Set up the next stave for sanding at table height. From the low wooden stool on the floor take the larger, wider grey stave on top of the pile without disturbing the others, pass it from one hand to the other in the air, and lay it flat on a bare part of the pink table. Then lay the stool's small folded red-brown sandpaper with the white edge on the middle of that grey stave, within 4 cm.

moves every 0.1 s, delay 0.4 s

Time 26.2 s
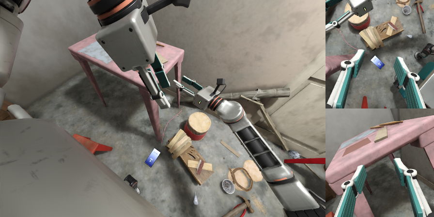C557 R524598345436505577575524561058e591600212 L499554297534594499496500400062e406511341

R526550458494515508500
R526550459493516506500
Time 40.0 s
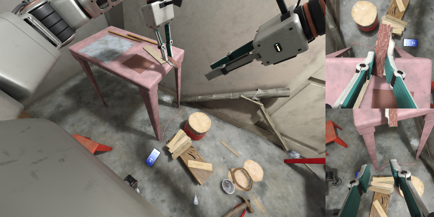C557 R541556322451581532554500584042e613542238 L501570371521596482429502430022e418532344

L475496546508507508500
L481497537507505506500
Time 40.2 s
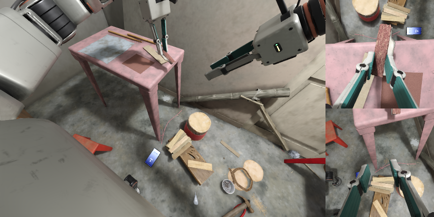C557 R541556322451581532554500584042e613542238 L496569381515598486425502434022e421529345

L487498525505503504500
L493499514
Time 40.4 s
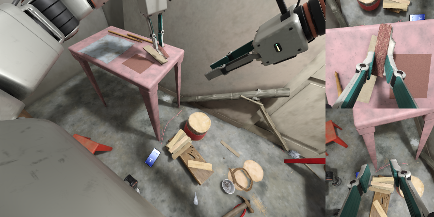C557 R541556322451581532554500584042e613542238 L491568391510599490422502437022e424528345

hold
L499500502501500501500
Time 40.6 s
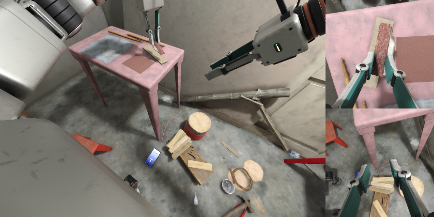C557 R541556322451581532554500584042e613542238 L487567399505600494420500441022e428526345

L500500500
hold
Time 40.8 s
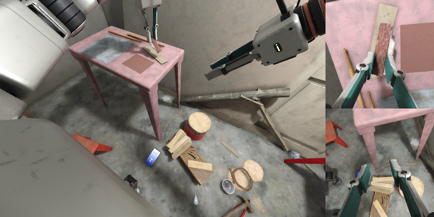C557 R541556322451581532554500584042e613542238 L485567403503600496419500442022e430526345

hold
hold
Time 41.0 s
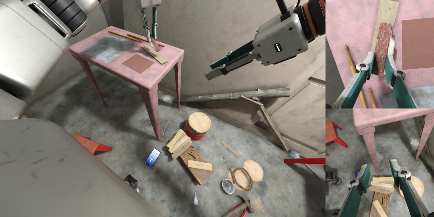C557 R541556322451581532554500584042e613542238 L484567403503600497418500442022e430526345

L500509500
L501518500
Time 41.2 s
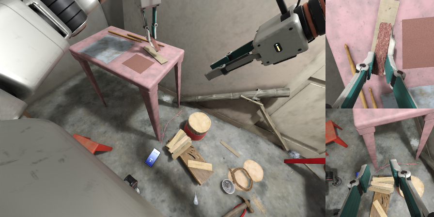C557 R541556322451581532554500584042e613542238 L484567404502600497418500442022e430526345

L501527500
L501530501
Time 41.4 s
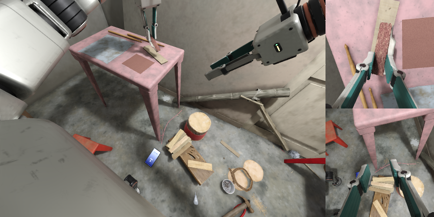C557 R541556322451581532554500584042e613542238 L484567403502600497418500442022e430526345

L500529501501501500500
L500526500
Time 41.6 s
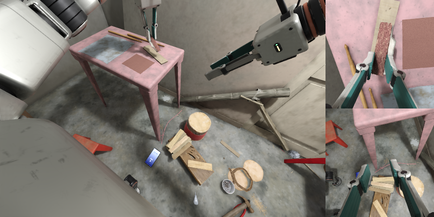C557 R541556322451581532554500584042e613542238 L484569403502600497418500442022e429527345

L500522500
L501516500500500500500
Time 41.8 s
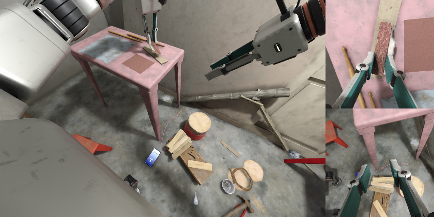C557 R541556322451581532554500584042e613543238 L485574404502600497418500442022e429530345

L501510500
hold
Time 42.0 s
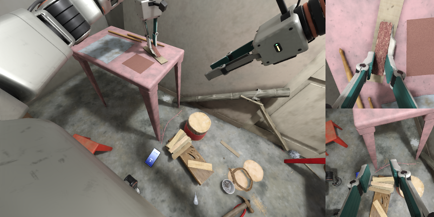C557 R541556322451581532554500584042e613542238 L484579404502600498418500443022e428533345

hold
hold
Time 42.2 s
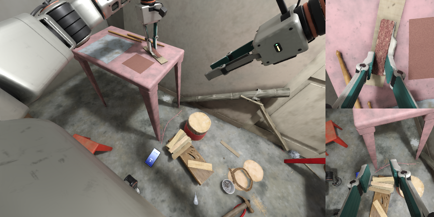C557 R541556322451581532554500584042e613542238 L485582404502600498418500443022e428535344

L500500500500500500503
hold
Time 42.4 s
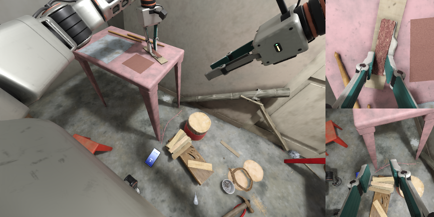C557 R541556322451581532554500584042e613542238 L485583404502600498418500443022e428536344

L500500500500500500506
hold
L500499500500500500511
L500490500
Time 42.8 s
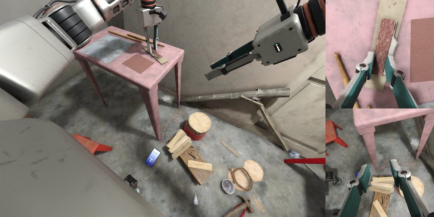C557 R541556322451581532554500584042e613542238 L485583404502600498418500443022e428536344

L500479500500500500505
L500465500
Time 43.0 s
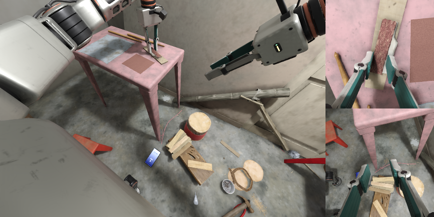C557 R541556322451581532554500584042e613542238 L485583404502600498418500443028e428536344

L499456500
L499453500
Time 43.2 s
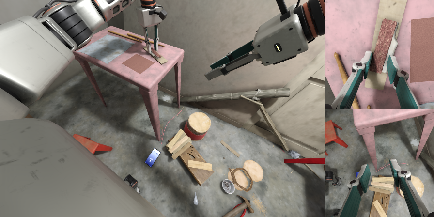C557 R541556322451581532554500584042e613542238 L485583404502600498418500443040e428535344

L499455500500500500503
L500462500
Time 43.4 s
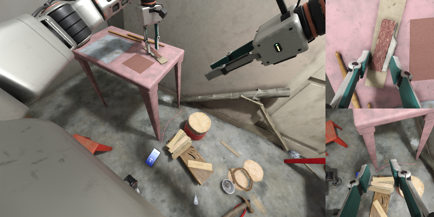C557 R541556322451581532554500584042e613542238 L485579404502600498418500443044e429533344

L500471501
L500482500
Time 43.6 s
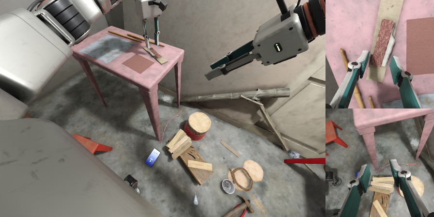C557 R541556322451581532554500584042e613542238 L485572404502600498418500443044e430528345

hold
hold
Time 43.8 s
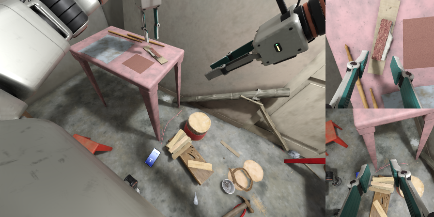C557 R541556322451581532554500584042e613542238 L484564404502600498418500443047e431524344

hold
hold
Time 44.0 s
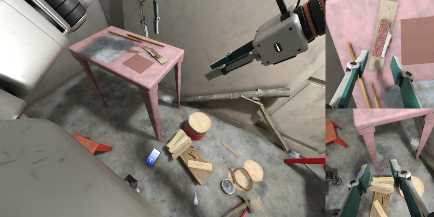C557 R541556322451581532554500584042e613542238 L485559404502600498418501443047e432521344

hold
hold
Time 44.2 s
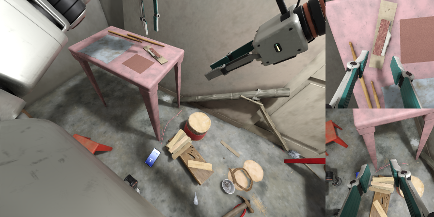C557 R541556322451581532554500584042e613543238 L484558404502600498418500443047e432521344

hold
hold
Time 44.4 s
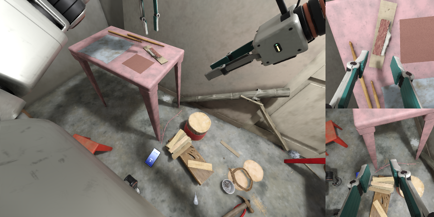C557 R541556322451581532554500584042e613542238 L484558404502600498418500443047e432521344

hold
hold
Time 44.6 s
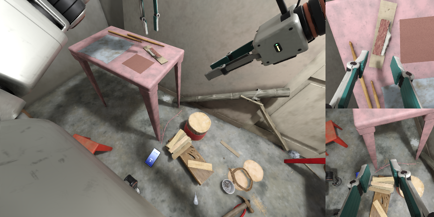C557 R541556322451581532554500584042e613542238 L484558404502600498418500443047e432521344

hold
hold
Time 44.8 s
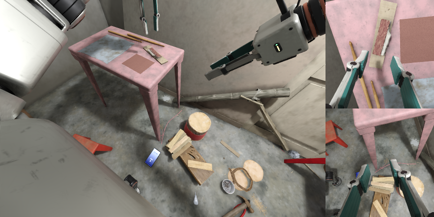C557 R541556322451581532554500584042e613542238 L484558404502600498418500443047e432521344

hold
hold
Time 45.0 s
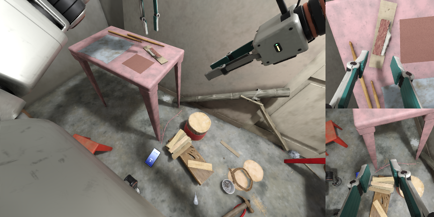C557 R541556322451581532554500584042e613542238 L484558404502600498418500443047e432521344

done
